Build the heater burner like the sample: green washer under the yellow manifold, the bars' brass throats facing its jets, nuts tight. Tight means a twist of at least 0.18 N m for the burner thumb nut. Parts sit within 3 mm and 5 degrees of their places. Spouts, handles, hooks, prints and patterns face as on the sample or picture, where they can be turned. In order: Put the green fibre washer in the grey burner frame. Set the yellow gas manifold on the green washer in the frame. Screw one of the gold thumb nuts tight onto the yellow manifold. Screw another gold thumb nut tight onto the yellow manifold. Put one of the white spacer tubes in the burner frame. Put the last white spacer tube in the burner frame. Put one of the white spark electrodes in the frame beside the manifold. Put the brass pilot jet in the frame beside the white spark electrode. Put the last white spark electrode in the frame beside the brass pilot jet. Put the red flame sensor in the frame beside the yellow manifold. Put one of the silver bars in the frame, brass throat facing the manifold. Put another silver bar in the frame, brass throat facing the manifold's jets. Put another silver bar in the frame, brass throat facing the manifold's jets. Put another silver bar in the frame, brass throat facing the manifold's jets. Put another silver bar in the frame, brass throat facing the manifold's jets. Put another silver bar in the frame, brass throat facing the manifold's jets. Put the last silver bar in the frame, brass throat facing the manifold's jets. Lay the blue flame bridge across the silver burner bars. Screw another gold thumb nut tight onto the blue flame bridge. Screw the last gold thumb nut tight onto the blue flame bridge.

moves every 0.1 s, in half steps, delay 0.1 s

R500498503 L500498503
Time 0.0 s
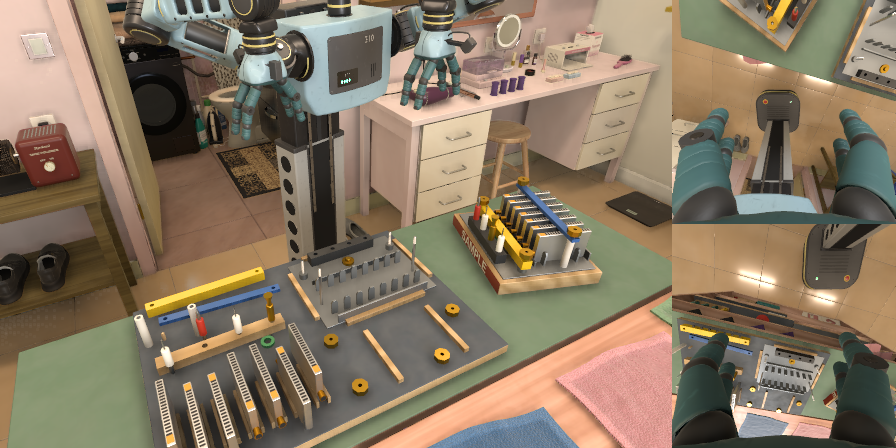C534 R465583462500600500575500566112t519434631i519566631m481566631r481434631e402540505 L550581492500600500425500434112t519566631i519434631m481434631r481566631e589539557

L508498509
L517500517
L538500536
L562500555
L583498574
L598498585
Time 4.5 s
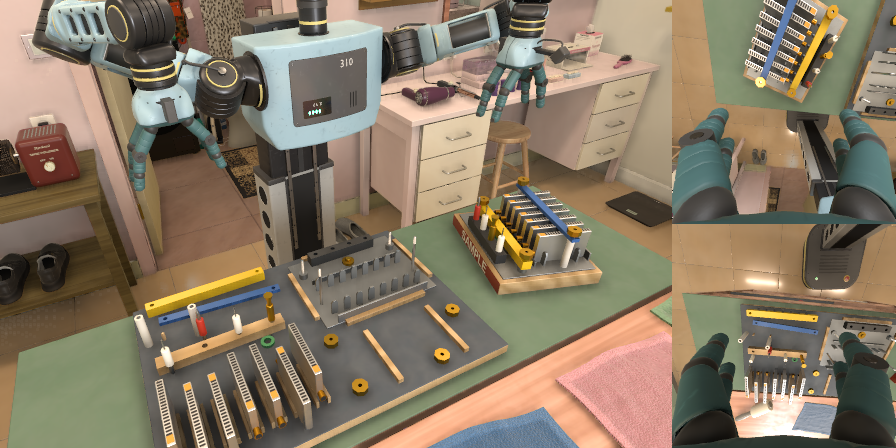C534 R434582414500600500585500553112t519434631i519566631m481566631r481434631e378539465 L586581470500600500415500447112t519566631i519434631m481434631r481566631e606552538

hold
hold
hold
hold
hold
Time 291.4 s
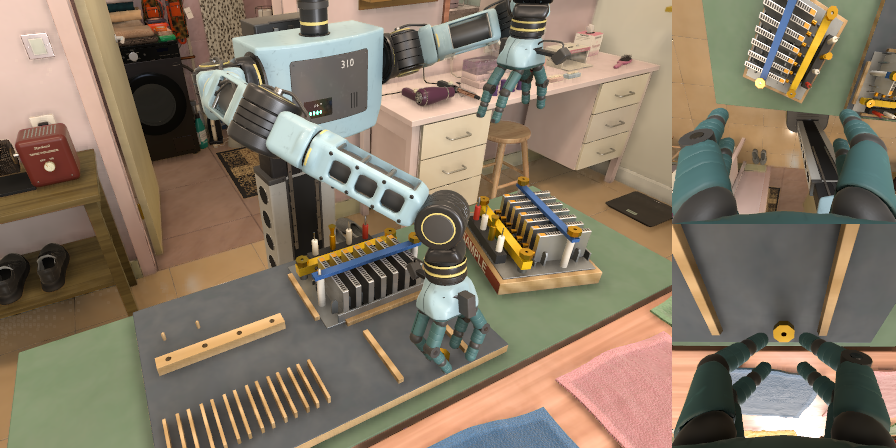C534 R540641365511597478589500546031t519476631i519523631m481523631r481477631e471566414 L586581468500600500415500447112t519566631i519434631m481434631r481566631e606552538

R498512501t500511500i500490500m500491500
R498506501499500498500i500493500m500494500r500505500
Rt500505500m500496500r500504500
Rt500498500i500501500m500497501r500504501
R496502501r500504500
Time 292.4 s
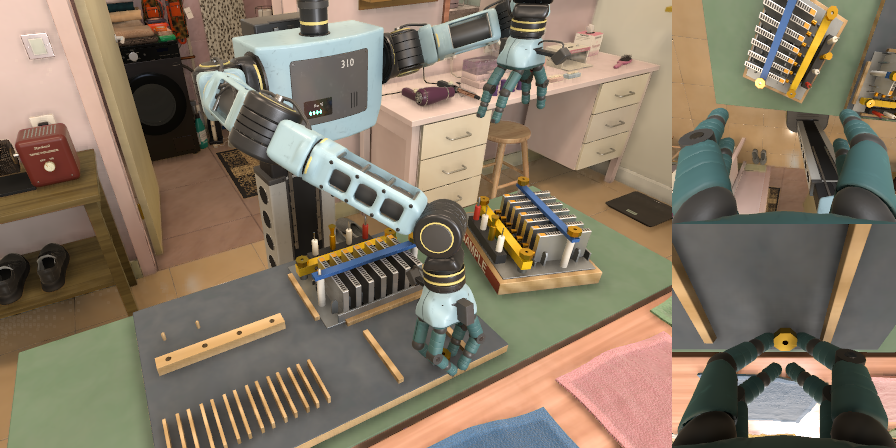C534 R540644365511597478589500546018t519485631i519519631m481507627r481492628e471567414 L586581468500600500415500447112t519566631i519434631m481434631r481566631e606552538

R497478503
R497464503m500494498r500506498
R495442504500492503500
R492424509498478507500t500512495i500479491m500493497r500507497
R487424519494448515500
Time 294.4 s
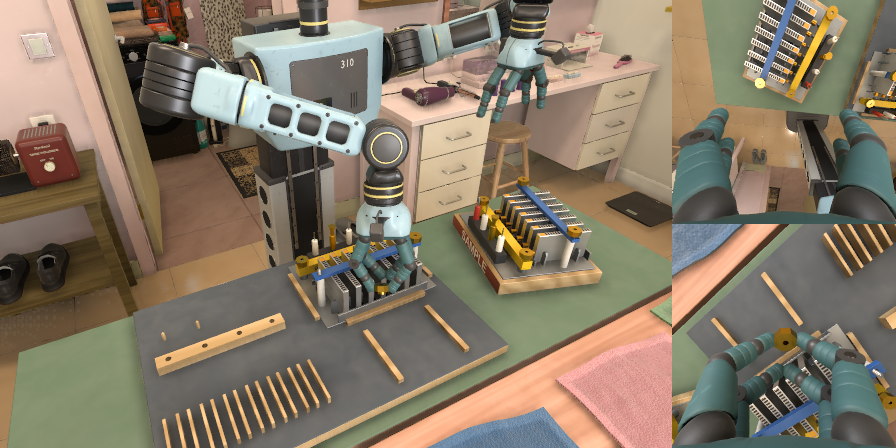C534 R514622390501597477400501501018t519485630i519519631m481506627r481493627e439546411 L586581468500600500415500447112t519566631i519434631m481434631r481566631e606552538

R440482522504376536500
R442482518506378535500
R445482515506378535500e457494508
R446482514506378535500e461494509
R449480511507376533500e465492511
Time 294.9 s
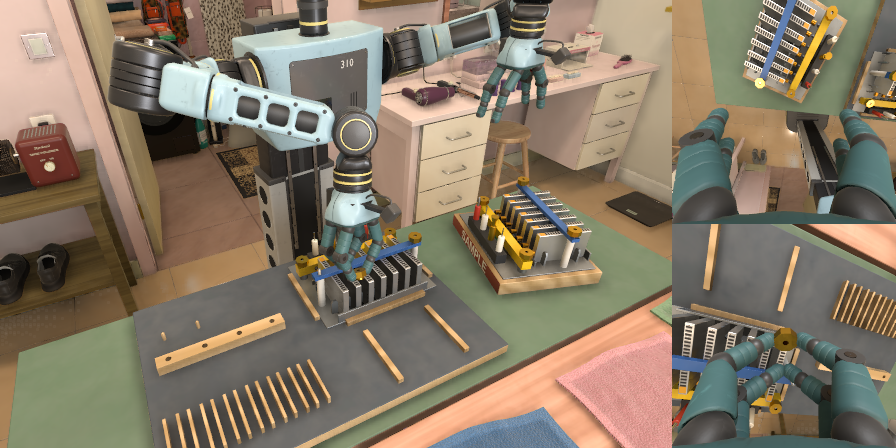C534 R501619394496597478443480421018t519485630i519519631m481506627r481493627e428545412 L586581468500600500415500447112t519566631i519434631m481434631r481566631e606552538

R454480510508376535500e465500508
R458480509508376535500e470502507
R462480508511378535500e474502506
R466482510511378535500e480500507
R471484512513380534500e484502506
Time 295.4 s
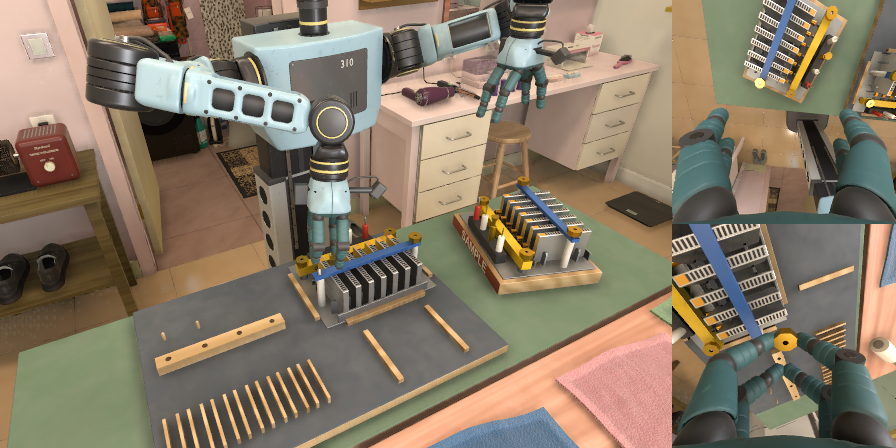C534 R492615395493597477526480406018t519485630i519519631m481506627r481493627e422545414 L586581468500600500415500447112t519566631i519434631m481434631r481566631e606552538

R476500512512390529500e487504503
R481518511511408525500
R488530507507440518500
R494534505503470510500
R498524504
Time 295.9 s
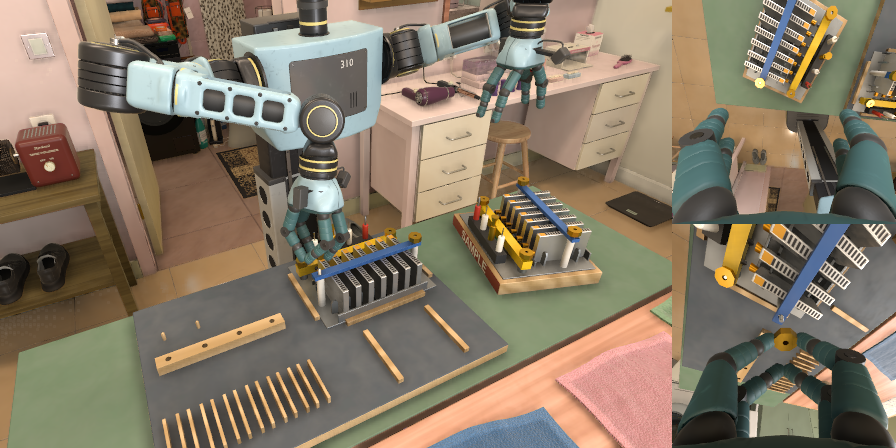C534 R487616397489597478587498450018t519485630i519519631m481506627r481493627e418546414 L586581468500600500415500447112t519566631i519434631m481434631r481566631e606552538

R500512503500498500500
hold
hold
R497498503
hold
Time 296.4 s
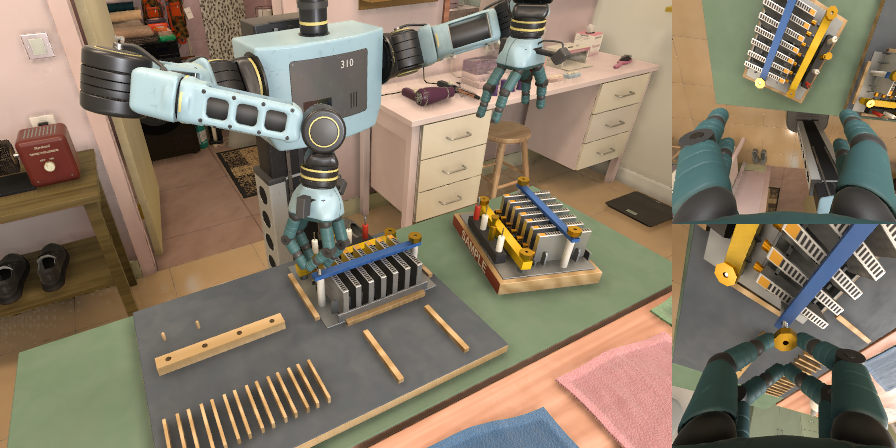C534 R487619397489597478589500454018t519485630i519519631m481506627r481493627e419548414 L586581468500600500415500447112t519566631i519434631m481434631r481566631e606552538

R497502503499500498500
R498508504
R498514504
R500516503
R500516503
R498514501
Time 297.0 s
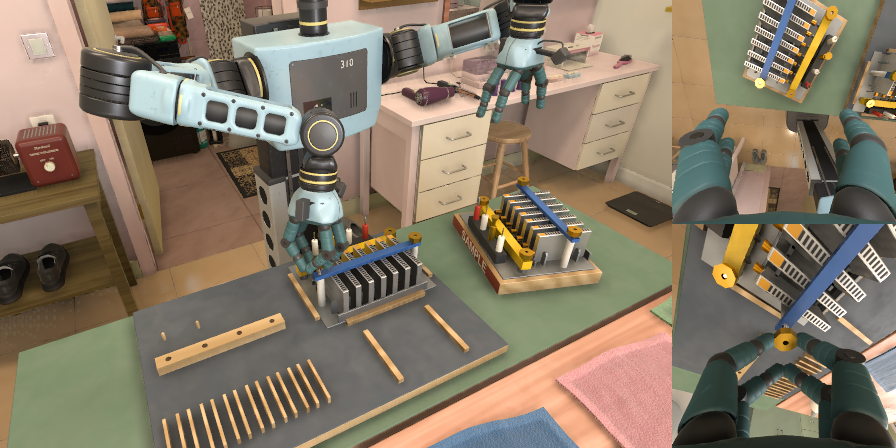C534 R487621397489597477589499454018t519485630i519519631m481506627r481493627e419548413 L586581468500600500415500447112t519566631i519434631m481434631r481566631e606552538

R498514501
R498512501
hold
hold
hold
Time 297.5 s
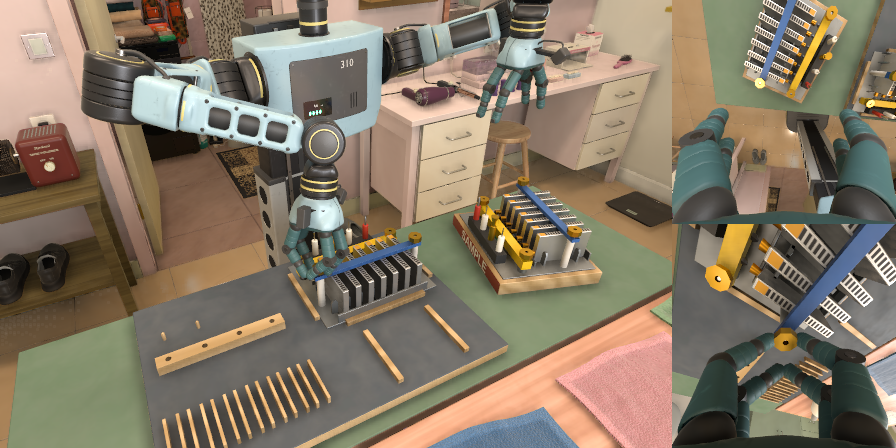C534 R487624397489597477589499454018t519485630i519519631m481506627r481493627e419549413 L586581468500600500415500447112t519566631i519434631m481434631r481566631e606552538

R494500505502536499500
R491502508505574496500
R488502513506612492500e517498496
R489502517507630489500e509498498
R490502519507640489500e504500499
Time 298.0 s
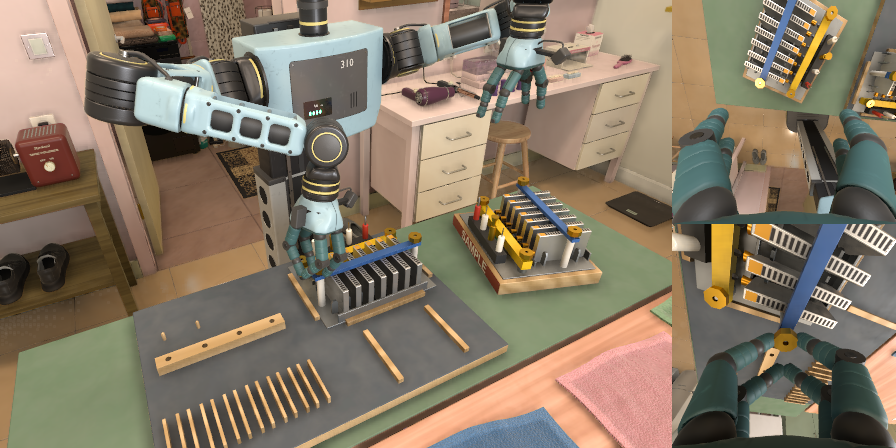C534 R486624399484598486559498420018t519485630i519519631m481506627r481493627e421549412 L586581468500600500415500447112t519566631i519434631m481434631r481566631e606552538

R494502521504642489500e497504500
R500502521501644489500t500511496i500477490e493506501
R502502522498644488500e485502504
R507502520495644488500e480512504
R510502518495644491500e478518502
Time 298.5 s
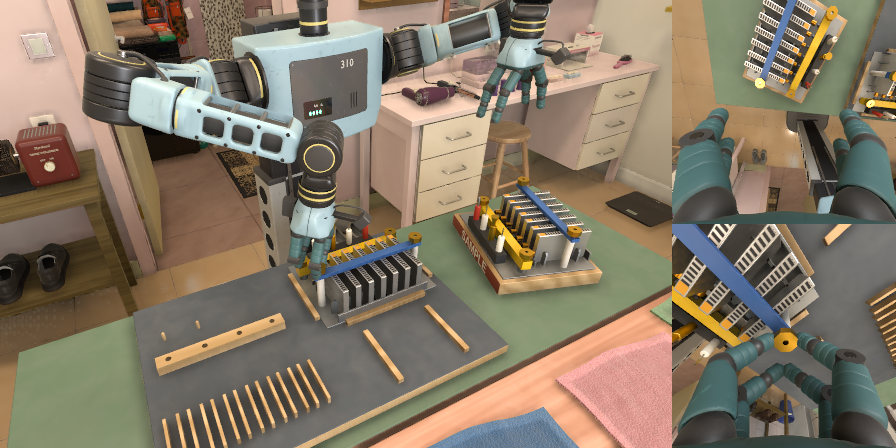C534 R485625403487599503467499406018t519485630i519518631m481506627r481493627e419550413 L586581468500600500415500447112t519566631i519434631m481434631r481566631e606552538

R514502514495644494500
R517500511497644497500
R518500506499644498500
R520500502502644499500e503494500
R519500497502644499500e504490502
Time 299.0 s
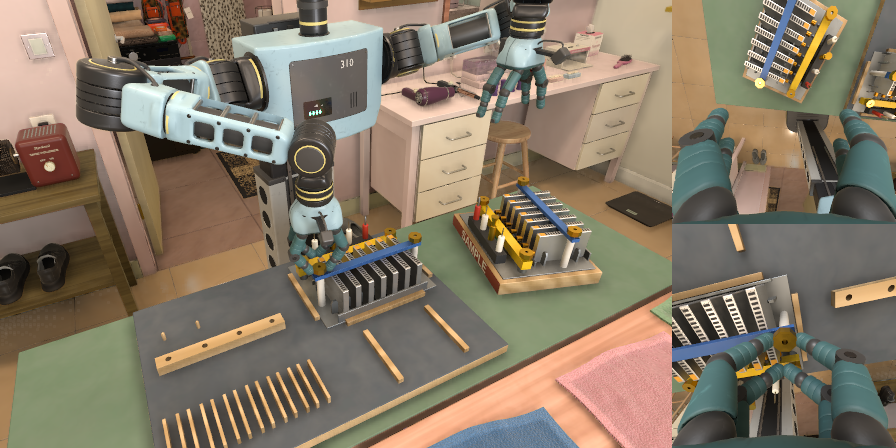C534 R490625405499600508400500496018t519484631i519518631m481506627r481493627e416552413 L586581468500600500415500447112t519566631i519434631m481434631r481566631e606552538

R518500493500644500500e502502499
R514500488500646500500
R511500485500646500500
R506500482499644498500
R503500482499644498500
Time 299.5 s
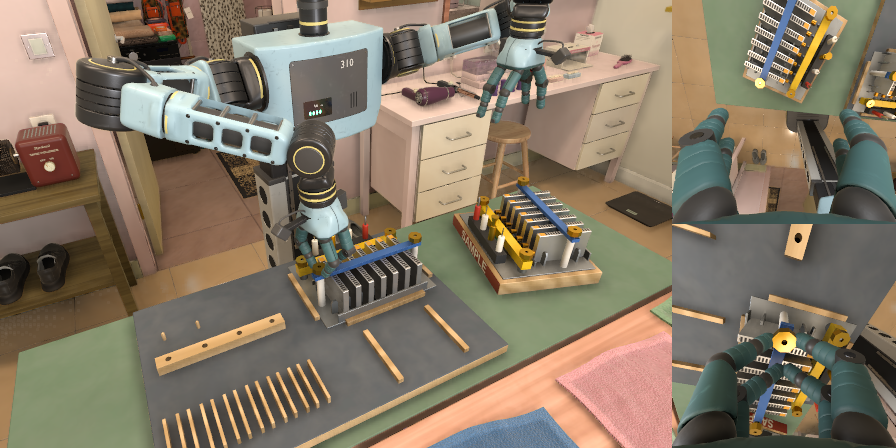C534 R493625403507600505441500581018t519484631i519517631m481506627r481493627e416552413 L586581468500600500415500447112t519566631i519434631m481434631r481566631e606552538

R497500481500644500500e499506498
R493500480500646500500e502502499
R487500482500644500500
R484500484500642500500
R483500489500632500500
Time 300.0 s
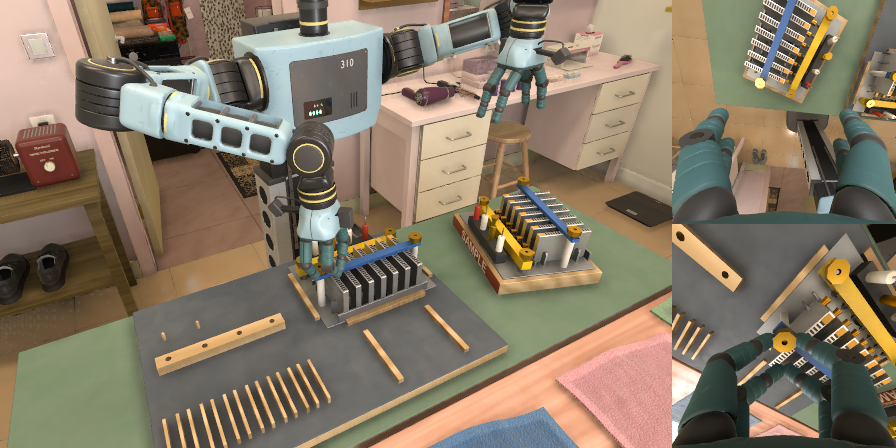C534 R493625398507600495554500584018t519484631i519517631m481506627r481493627e416552413 L586581468500600500415500447112t519566631i519434631m481434631r481566631e606552538

R482500491500616500500t500510497i500484494m500494497r500506497
R486500496500580500500t500503499i500494498m500498499r500502499e506490500
R492500499500544500500t500499500i500501500m500501500r500499500
Rt500496500i500503500m500503500r500497500
Rt500495500i500504500m500505500r500495500
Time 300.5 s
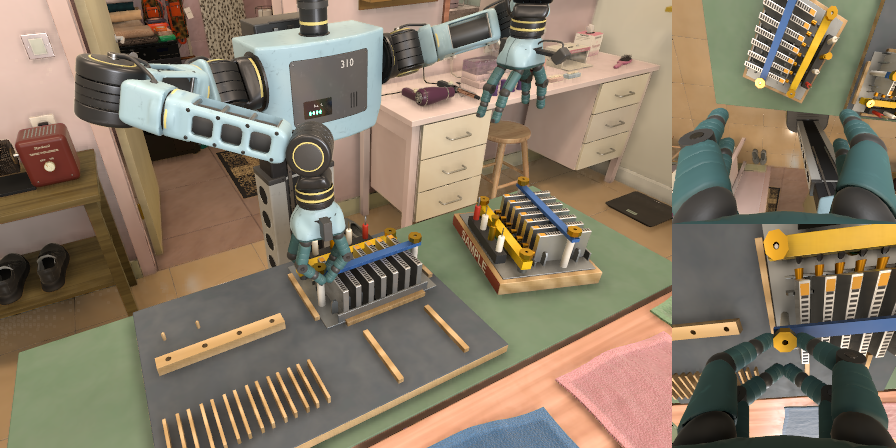C534 R491625397503600492594500533021t519483631i519520631m481507627r481492628e416550414 L586581468500600500415500447112t519566631i519434631m481434631r481566631e606552538

Rt500493500i500506500m500512502r500489502
Rt500496500m500513503r500488503
Ri500501500m500511503r500490503
Rm500507502r500494502
Rm500504501r500496501
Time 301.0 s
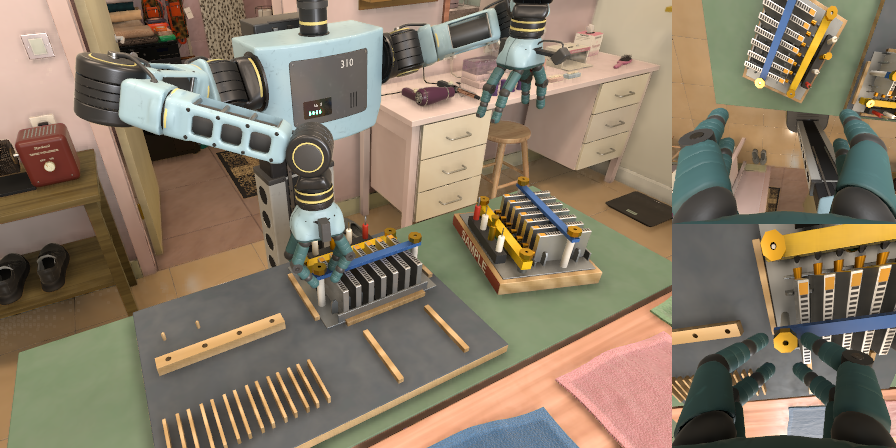C534 R491625396503600492595500532033t519476631i519525631m481519630r481481630e416550414 L586581468500600500415500447112t519566631i519434631m481434631r481566631e606552538

hold
R500500503
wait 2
R504496505499464498500
R511494507500426500500
R515496511500388500500
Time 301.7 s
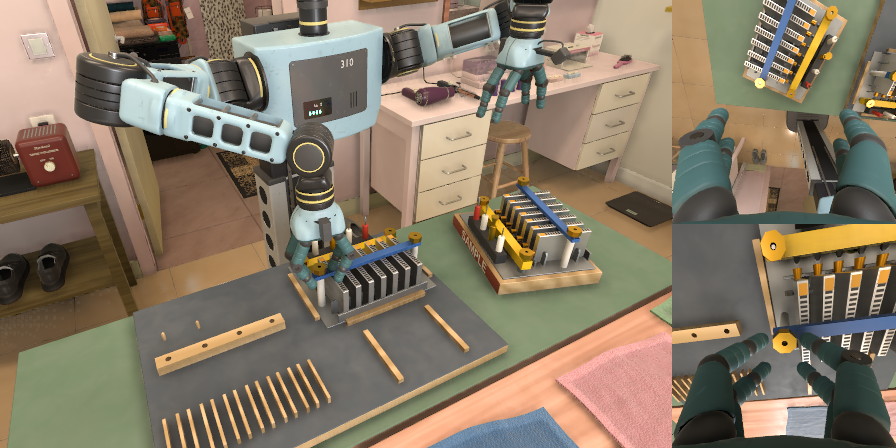C534 R491625397504600492591500542031t519476631i519524631m481523631r481477631e416551414 L586581468500600500415500447112t519566631i519434631m481434631r481566631e606552538

R516498516500370500500
R511500519500360500500e499508498
R508498522499356498500e502506499
R502498522499356498500e502506499
R498498523500356500500e500508497
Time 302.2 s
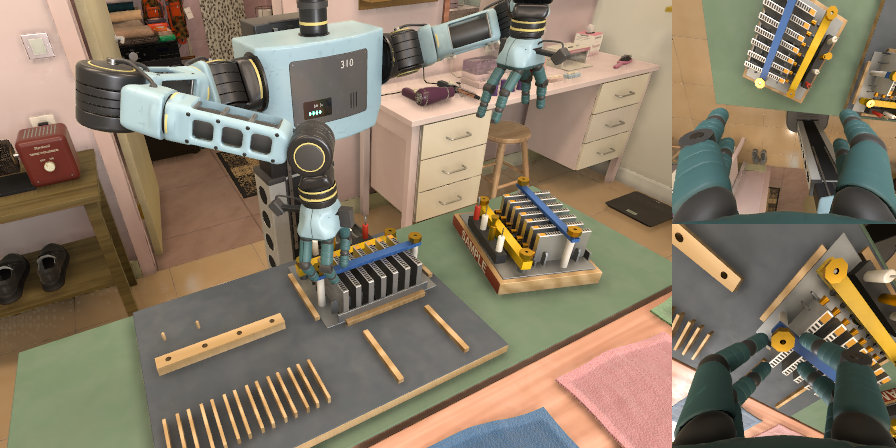C534 R494625400508600498525500597031t519476631i519524631m481523631r481477631e416552413 L586581468500600500415500447112t519566631i519434631m481434631r481566631e606552538

R492500522500356500500e500510497
R490500522500354500500e505510496
R487500519500354500500e500510497
R484498516500354500500e500508497
R481500511500356500500e500508497
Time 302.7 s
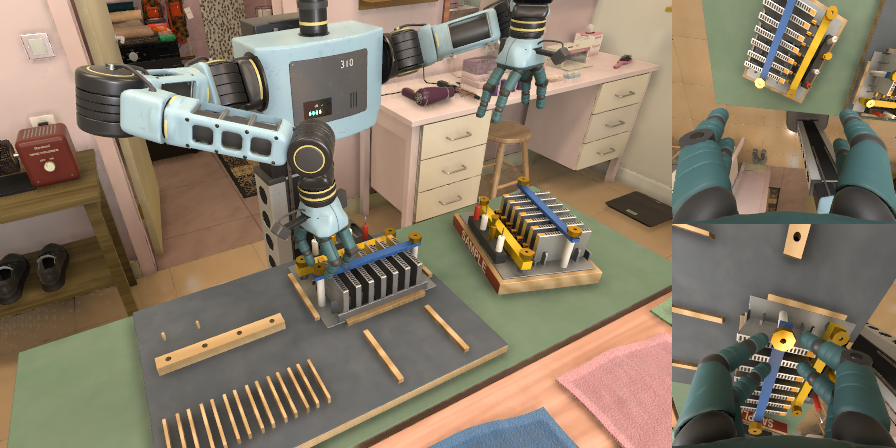C534 R492625405505600507418500558031t519476631i519524631m481523631r481477631e416555413 L586581468500600500415500447112t519566631i519434631m481434631r481566631e606552538

R477500506500356500500e499506498
R477500501500356500500e502504499
R477498498500354500500e502504499
R479498494500354500500e502504499
R481498490500356500500e502504499
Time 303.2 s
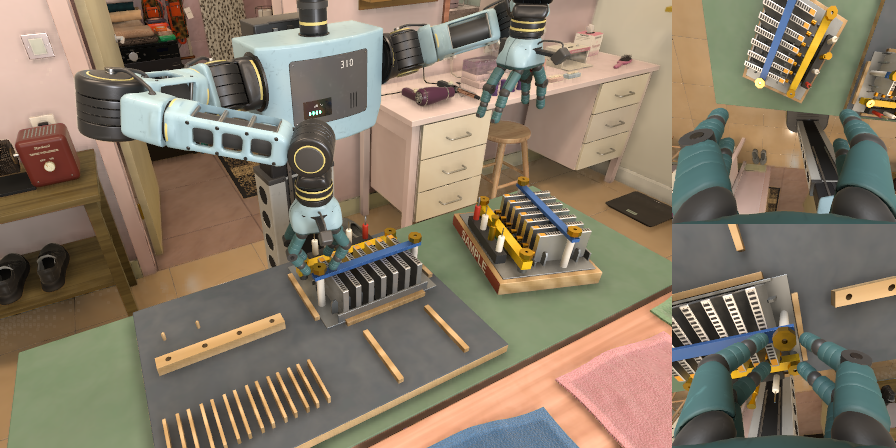C534 R488625405496600507411500454031t519476631i519524631m481523631r481477631e415556413 L586581468500600500415500447112t519566631i519434631m481434631r481566631e606552538

R486500486500356500500e502502499
R489500483500356500500
R493500482500354500500
R497500481500354500500
R502498480498356501500e502502499
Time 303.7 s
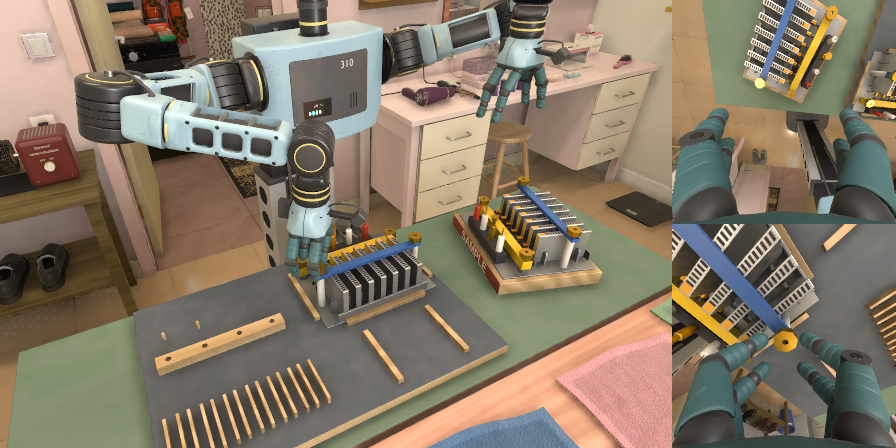C534 R485625401492600500500500400031t519476631i519524631m481523631r481477631e415557412 L586581468500600500415500447112t519566631i519434631m481434631r481566631e606552538

R506498482498358501500e500496500
R508500485500368500500
R509502489500384500500t500505500i500494500m500495500r500505500
R508502494500420500500t500510500i500489500m500491500
R506500498500456500500t500507500i500495500m500496500
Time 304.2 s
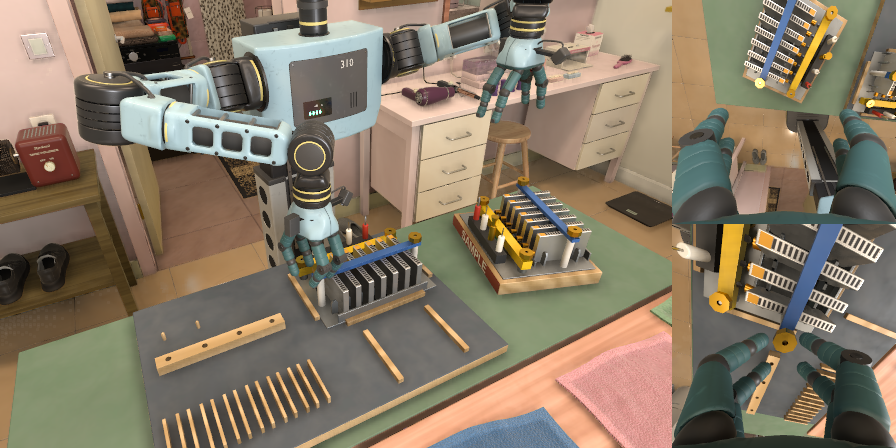C534 R487625397495600493583500445026t519479631i519521631m481521631r481479631e415557412 L586581468500600500415500447112t519566631i519434631m481434631r481566631e606552538

Rt500505500i500500499m500496500r500505500
Rt500499500i500501499m500496500r500505500
R498498501t500501499i500498499m500499500r500502500
Rt500506498i500490498m500494498r500506498
Rt500511496i500483495m500488495r500512495
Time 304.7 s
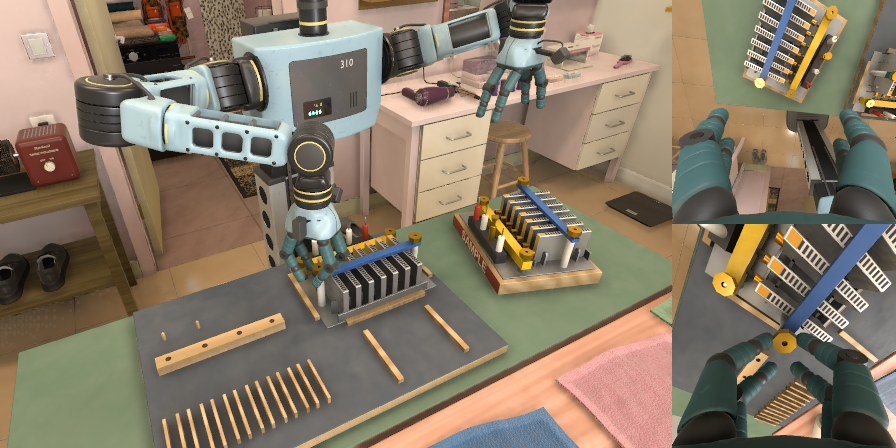C534 R487625397496600493589500455021t519482631i519520631m481515631r481485631e415558412 L586581468500600500415500447112t519566631i519434631m481434631r481566631e606552538

Rt500514495i500479492m500483492r500517492
R498498501499502498500r500513494
R497498503499512498500t500514495i500480492m500491496
R494498505500542500500
R489498509500576500500
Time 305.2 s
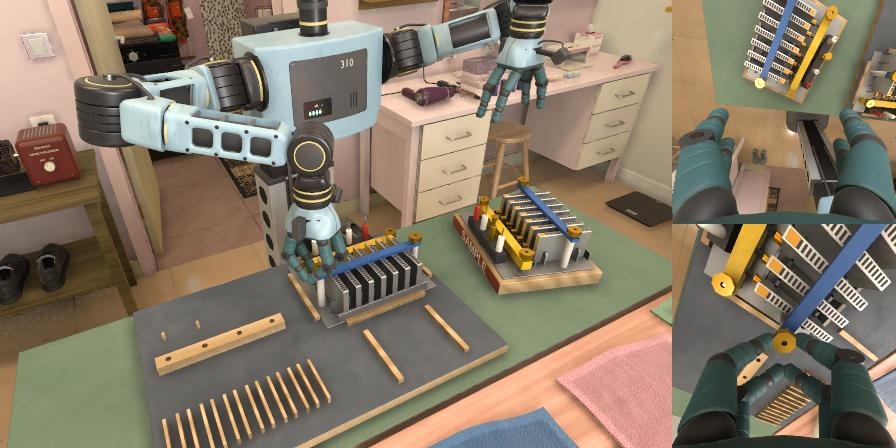C534 R487625397496600492588499452018t519484631i519518631m481506627r481494627e415558412 L586581468500600500415500447112t519566631i519434631m481434631r481566631e606552538

R489498515500608500500e504494499
R489498517500630500500e503490500
R492498522500640500500
R494498524500644500500
R499498524500644500500
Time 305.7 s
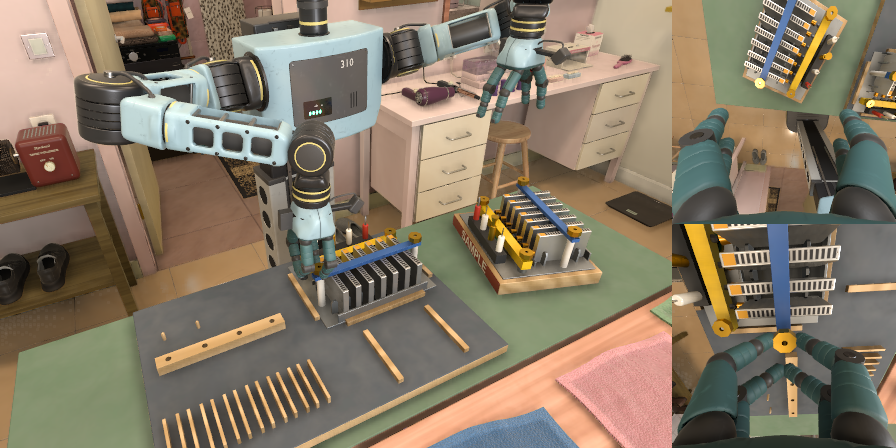C534 R485625400492600497530500405018t519484631i519518631m481505627r481494627e415557412 L586581468500600500415500447112t519566631i519434631m481434631r481566631e606552538

R504498523500644500500e500496500
R508498522502644499500e503494500
R511498519500644500500e503494500
R514498517500644500500e504498499
R516498513500644500500i500478491e503494500
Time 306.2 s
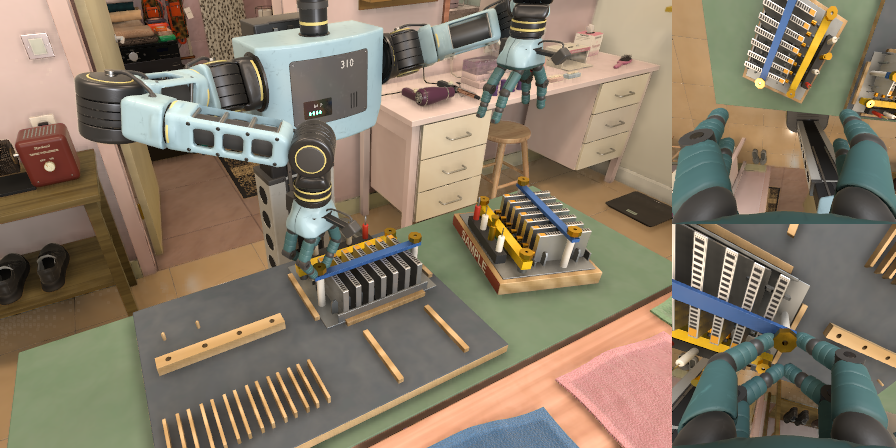C534 R487625404494600506422500437018t519484631i519518631m481505627r481494627e415556412 L586581468500600500415500447112t519566631i519434631m481434631r481566631e606552538

R518498509499644498500
R519498505499644498500
R518498500499644498500
R517498496500644497500e501492502
R516498491502644499500
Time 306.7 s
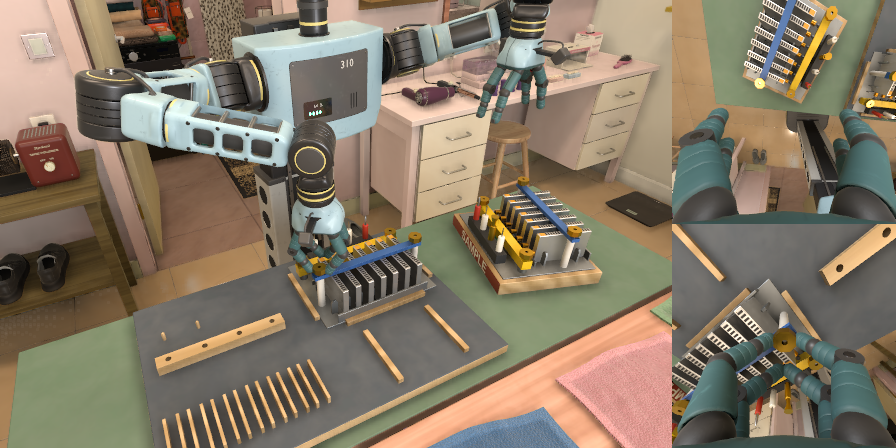C534 R491625405502600507404500529018t519484631i519518631m481505627r481494627e415555413 L586581468500600500415500447112t519566631i519434631m481434631r481566631e606552538

R514498488500644500500
R510498487500644500500
R506498485499644498500
R501498483499644498500e504488502
R496496483499644498500e507484502
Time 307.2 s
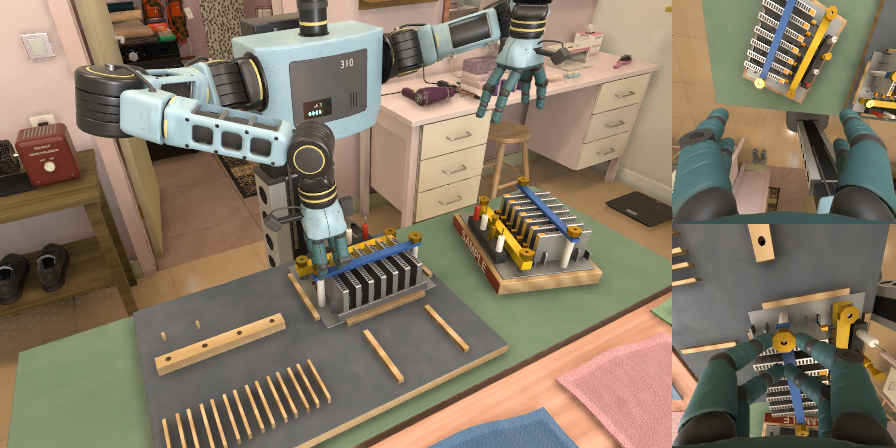C534 R494625402508600502481500598018t519483631i519517631m481505627r481494627e415554413 L586581468500600500415500447112t519566631i519434631m481434631r481566631e606552538

R491496484500646500500e507484502
R490498485500644500500e506488500
R488498489500632500500e506490500
R486496493499614498500t500511496i500485494m500494497r500506497e506490500
R489496496499580498500t500504499i500495498m500498499r500502499
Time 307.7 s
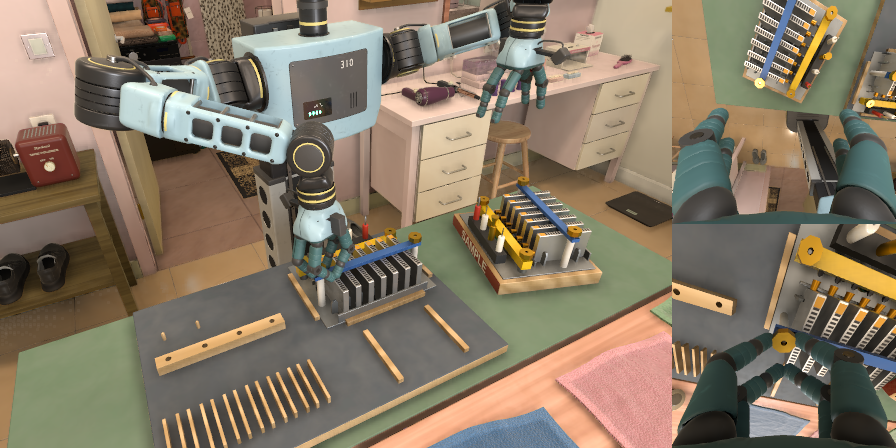C534 R492625397505600494577500564018t519483631i519517631m481505627r481494627e416551413 L586581468500600500415500447112t519566631i519434631m481434631r481566631e606552538

R494498500500544500500t500499500i500501500m500501500r500499500
R497498500500518500500t500497500i500503500m500503500r500497500
Rt500495500i500505500m500505500r500495500
Rt500494500i500507500m500512502r500489502
Rt500496500i500504500m500513503r500488503
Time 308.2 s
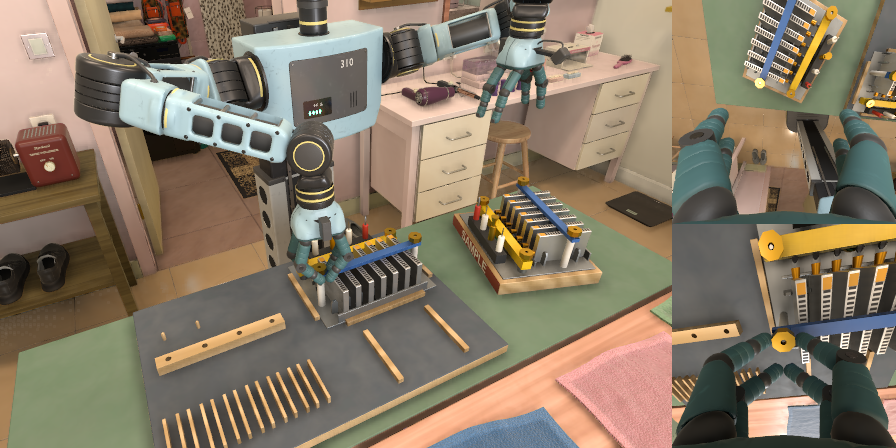C534 R491625397503600492595500532024t519480631i519520631m481508627r481491627e416550414 L586581468500600500415500447112t519566631i519434631m481434631r481566631e606552538

Rt500499500i500501500m500511503r500490503
R500498503500494500500m500507502r500493502
R504498505500464500500
R509498508500426500500
R512498511500390500500
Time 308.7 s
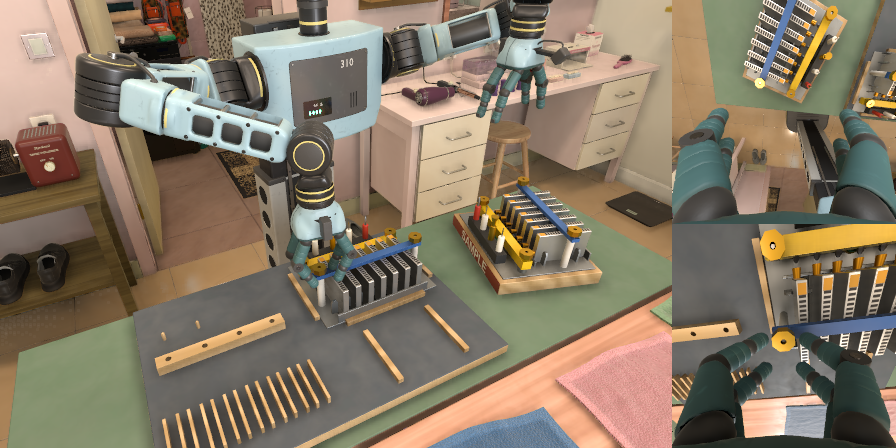C534 R491625397504600492591500542031t519477631i519524631m481522631r481478631e416551413 L586581468500600500415500447112t519566631i519434631m481434631r481566631e606552538

R513498515500370500500m500501500e503508497
R511498519498360501500e499506498
R508498522498356501500e503506497
R504498523500356500500e500510497
R498500523500356500500e500510497
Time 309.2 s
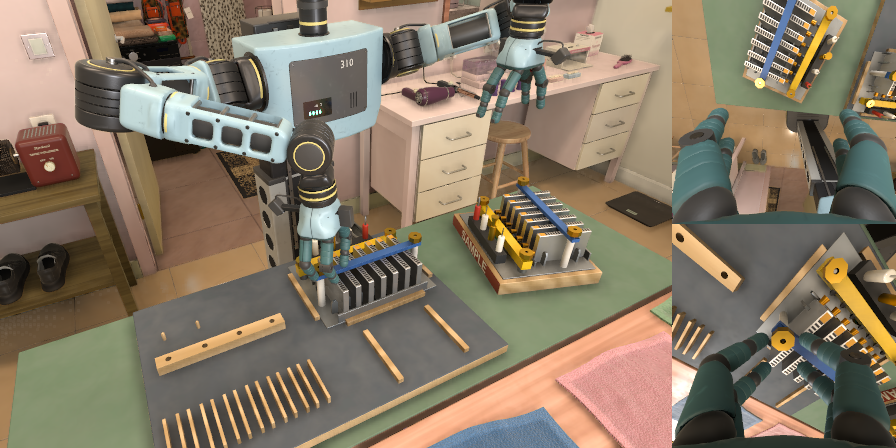C534 R494625400508600498514500599031t519477631i519524631m481523631r481477631e416553413 L586581468500600500415500447112t519566631i519434631m481434631r481566631e606552538

R494500521500356500500e500510497
R490500522500354500500e500510497
R487498519500354500500e500508497
R483498514500354500500e503506497
R481500511500356500500
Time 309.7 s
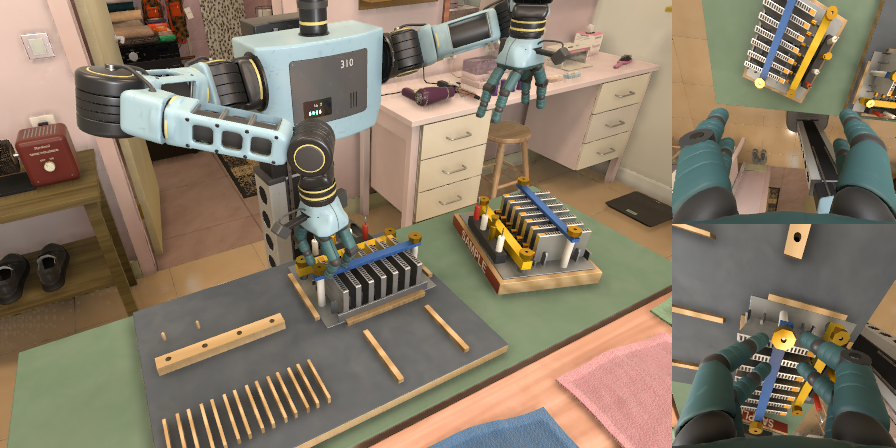C534 R493625404505600506425500567031t519477631i519524631m481523631r481477631e415554413 L586581468500600500415500447112t519566631i519434631m481434631r481566631e606552538

R478500508500356500500
R477500504500356500500
R477500498500354500500e502504499
R481498493500354500500e504498499
R481498490500356500500
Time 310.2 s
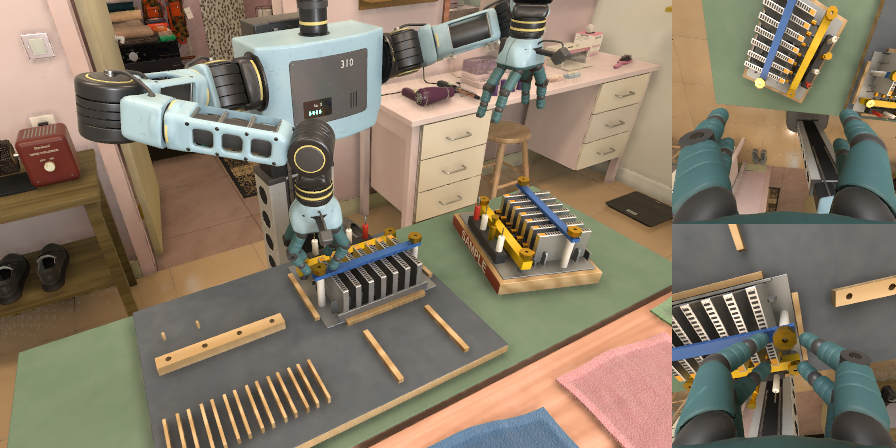C534 R488625405497600508407500465031t519477631i519524631m481523631r481477631e415556412 L586581468500600500415500447112t519566631i519434631m481434631r481566631e606552538

R486498486500356500500
R489500483500356500500
R492500481498354501500e502502499
R496500480498354501500e502502499
R502498480498354501500e500496500
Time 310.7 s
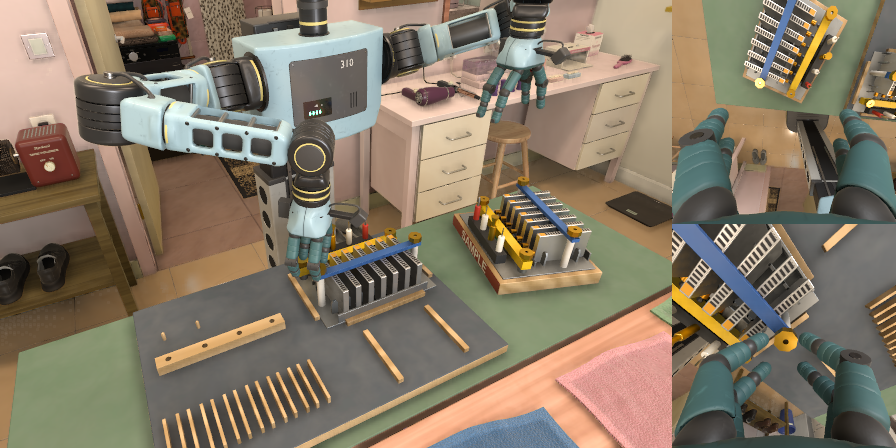C534 R485625401492600500500500400031t519477631i519524631m481523631r481477631e415557412 L586581468500600500415500447112t519566631i519434631m481434631r481566631e606552538

R507498484500358500500
R510500487500368500500
R509502489500384500500t500506500i500494500m500494500r500505500
R506502492500420500500m500490500
R503500497500456500500t500506500i500494500m500495500
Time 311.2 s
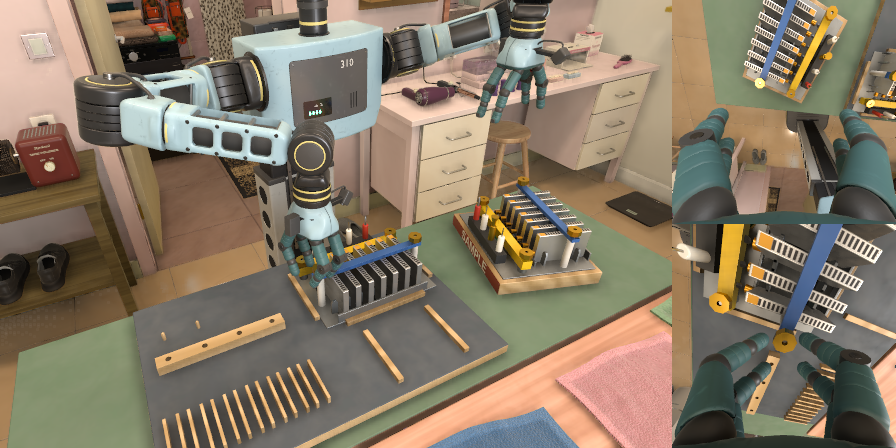C534 R487625397496600493583500445026t519479632i519521631m481521631r481479631e415558412 L586581468500600500415500447112t519566631i519434631m481434631r481566631e606552538

Rt500506500i500497500m500495500r500505500
Rt500501499i500500499m500497500r500505500
Rt500502499i500497499m500499500r500501500
Rt500507497i500489496m500493497r500506497
Rt500512496i500482494m500486494r500512495
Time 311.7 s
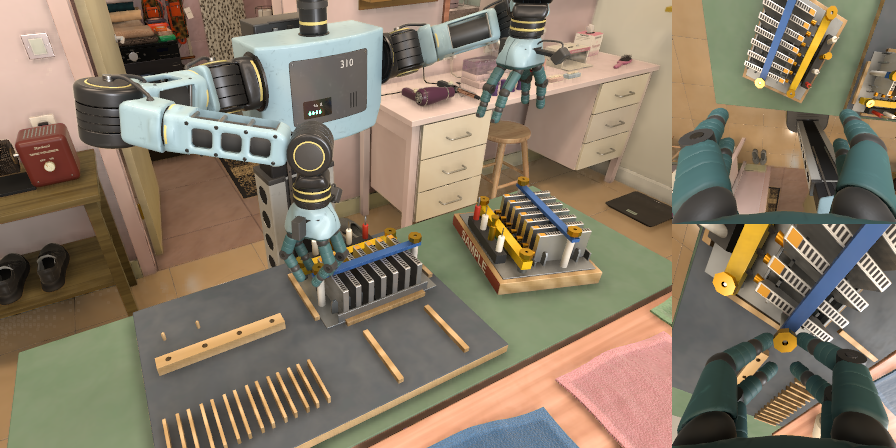C534 R487625397496600493590500455020t519483631i519519631m481514631r481485630e414558412 L586581468500600500415500447112t519566631i519434631m481434631r481566631e606552538

Rt500515494i500478491m500483492r500517492
R498498501500504500500r500513494
R497498503500512500500m500492496r500509496
R494498505500542500500
R492498509500576500500e503490500
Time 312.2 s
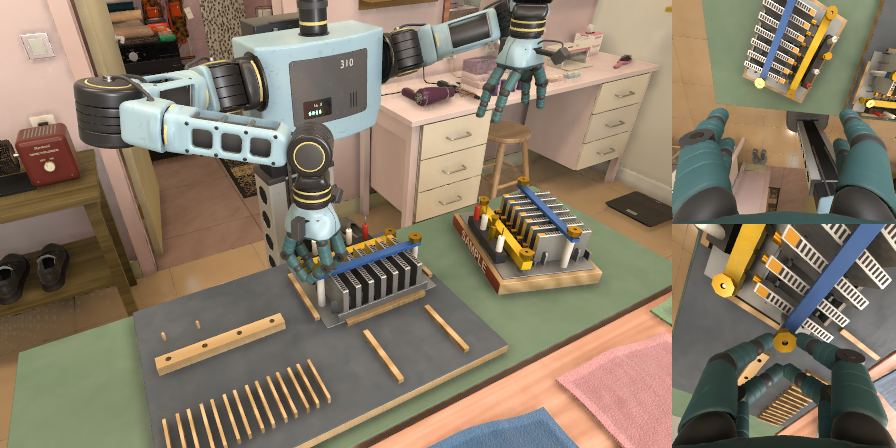C534 R487625397496600493587500452018t519484631i519518631m481505627r481493627e414558412 L586581468500600500415500447112t519566631i519434631m481434631r481566631e606552538

R489498515500610500500
R489498517500628500500
R492498522500640500500
R495498522500644500500e504496499
R499498524500644500500e504494499
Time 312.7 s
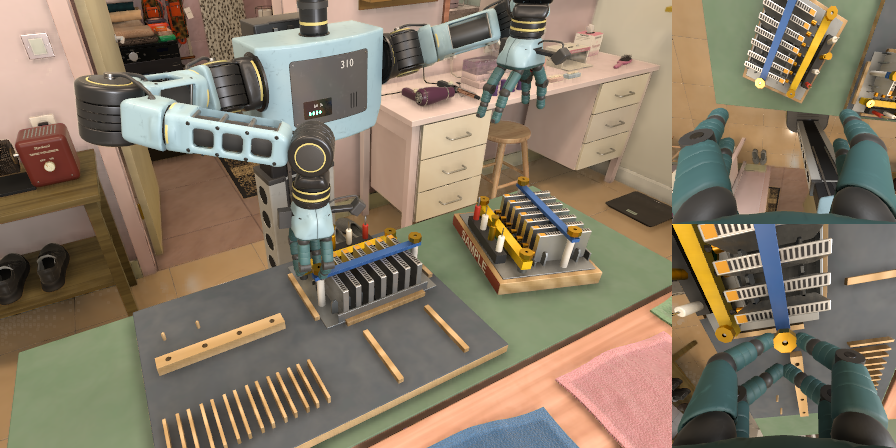C534 R485625401492600499509500400018t519484631i519518631m481505627r481493627e415557412 L586581468500600500415500447112t519566631i519434631m481434631r481566631e606552538

R504496523500644500500e503492500
R508498522500644500500
R511498519500644500500
R514496517500644500500
R516496513499644498500e503494500
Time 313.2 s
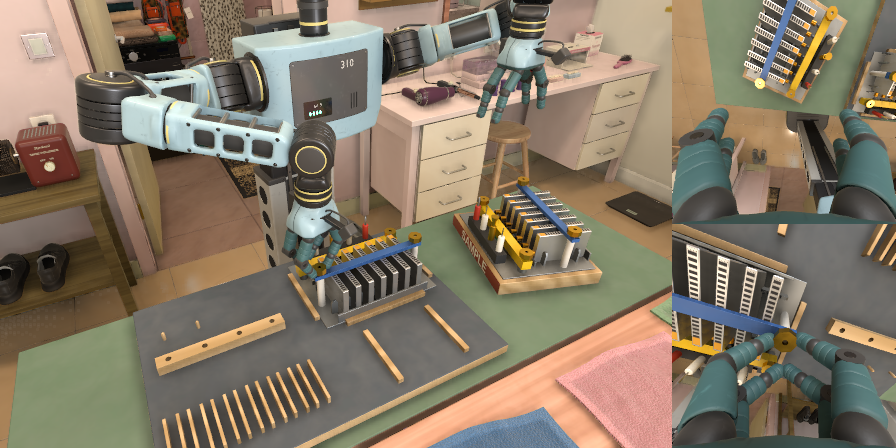C534 R487625405495600507416500446018t519484631i519518631m481505627r481493627e415557412 L586581468500600500415500447112t519566631i519434631m481434631r481566631e606552538

R519498507499644498500e503492500
R519496505499644498500e506490500
R518496500500644497500e501494502
R517496496502644499500e503494500
R516496491500644500500e503494500
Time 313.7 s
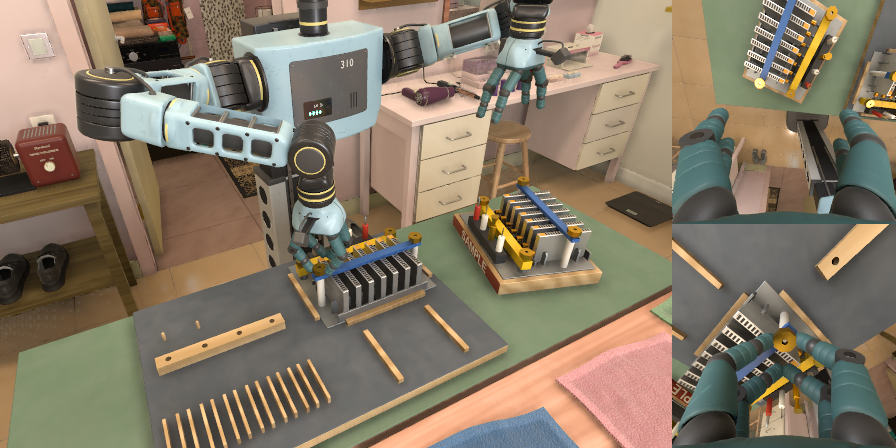C534 R492625405504600507413500549018t519484631i519518631m481505627r481493627e415555413 L586581468500600500415500447112t519566631i519434631m481434631r481566631e606552538

R514496488500644500500e503492500
R510496487499644498500e504488502
R506496485499644498500
R501496483499644498500
R497496484500644500500
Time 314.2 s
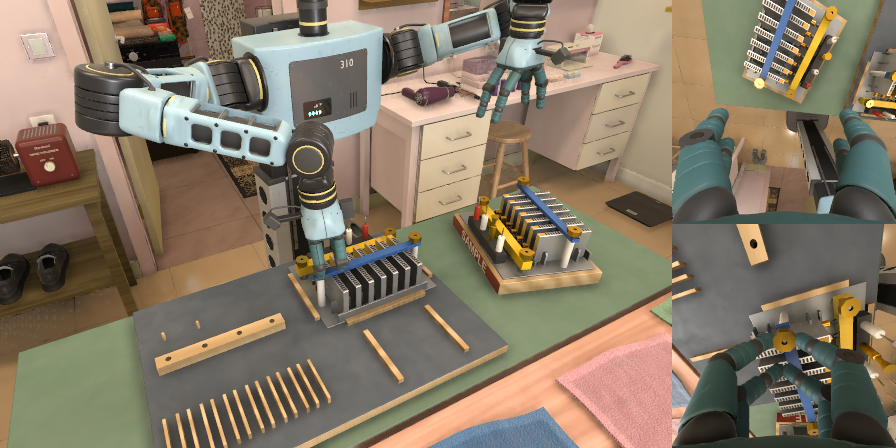C534 R494625401509600501492500600018t519484631i519518631m481505627r481493627e415553413 L586581468500600500415500447112t519566631i519434631m481434631r481566631e606552538

R493496485500646500500
R488496486500644500500e508486501
R487496490500632500500
R486496493498616501500t500511496i500484494m500494497r500506497
R490496498498580501500t500504499i500494498m500498499r500502499
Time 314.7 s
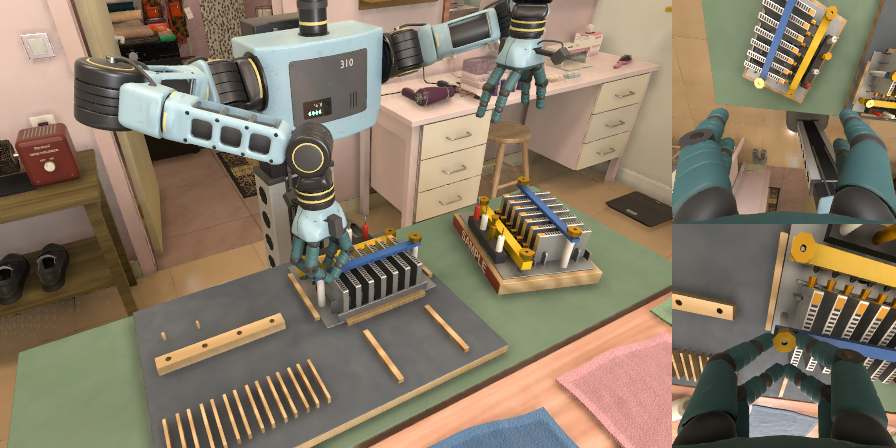C534 R492625397505600493582500557018t519484631i519518631m481505627r481493627e416551413 L586581468500600500415500447112t519566631i519434631m481434631r481566631e606552538

R494496500500544500500t500499500i500501500m500501500r500499500
R498496501t500497500i500503500m500503500r500497500
Rt500495499i500505499m500505500r500495500
R498498501500502500500t500494500i500507500m500512502r500489502
Ri500503500m500513503r500489503
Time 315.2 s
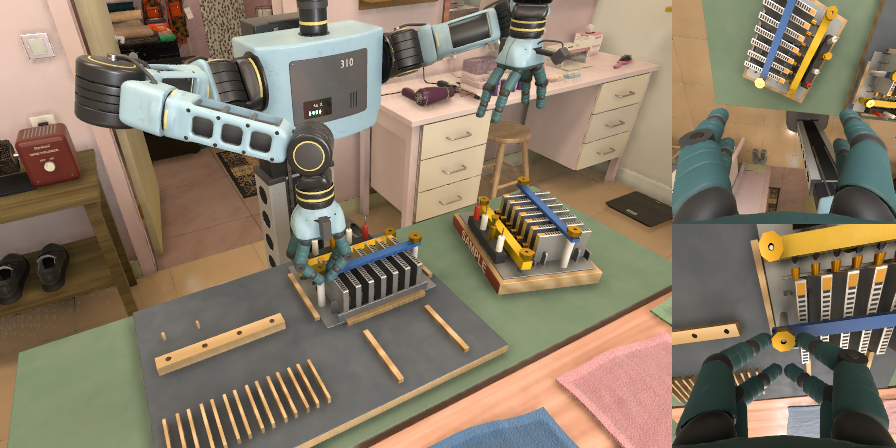C534 R491625397503600492595500532028t519478631i519522631m481511628r481488628e416551413 L586581468500600500415500447112t519566631i519434631m481434631r481566631e606552538

Rt500499500m500511503r500490503
R500500503500494500500m500507502
R504500505500462500500m500504501r500496501
R508500506500426500500m500503501
R511500509498390501500e502504499
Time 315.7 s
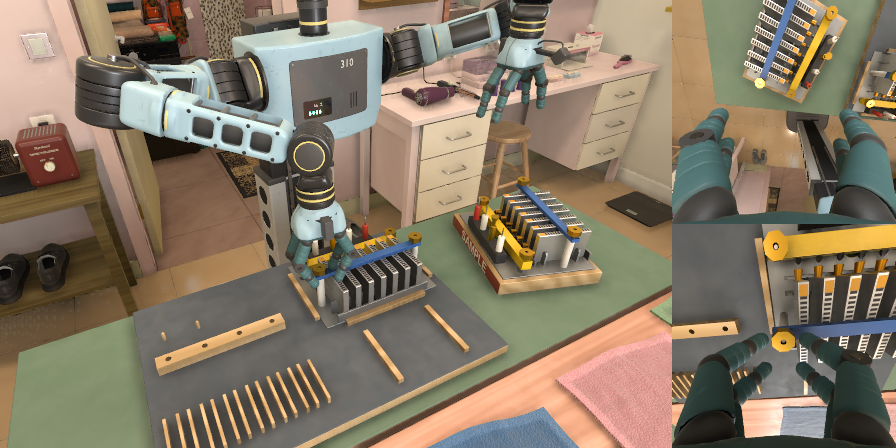C534 R492625397504600493587500549031t519477631i519524631m481522631r481478631e416552413 L586581468500600500415500447112t519566631i519434631m481434631r481566631e606552538

R512498514498370501500e502504499
R510498518500360500500e499506498
R508498522500356500500e500510497
R502498522500356500500e496510498
R498498523500356500500e500510497
